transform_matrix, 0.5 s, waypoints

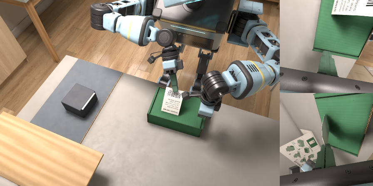R 536 51 182, 57 41 -71, -77 -4 -63, 0. L 583 184 129, -1 0 -100, -100 -5 1, 0. Base. Camera 1071 152 941, -51 -25 -83, -38 92 -5
right matrix: 0.292 -0.772 0.565 0.536 -0.910 -0.042 0.413 0.051 -0.295 -0.635 -0.714 0.182; gripper: 0.000
left matrix: 0.050 -0.999 -0.012 0.583 -0.999 -0.050 -0.005 0.184 0.004 0.012 -1.000 0.129; gripper: 0.000
base: 0.000 0.000 0.000

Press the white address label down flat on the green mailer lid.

right matrix: 0.304 -0.744 0.595 0.530 -0.909 -0.040 0.414 0.050 -0.285 -0.666 -0.689 0.158
left matrix: 0.050 -0.999 -0.012 0.584 -0.999 -0.050 -0.005 0.174 0.004 0.013 -1.000 0.129
